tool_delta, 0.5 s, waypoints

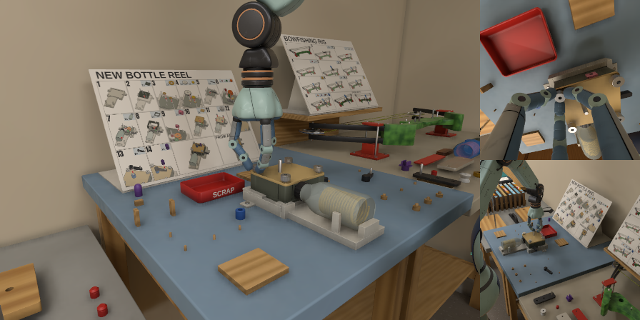R 32 166 582, 0 100 0, 98 0 -19, 13, tips 0 -15 147, 13 7 147, -13 7 147. Base. Camera 243, 0 26 97, 100 1 0

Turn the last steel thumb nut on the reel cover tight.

R499501499500500499497t500500500i499500500m500499499
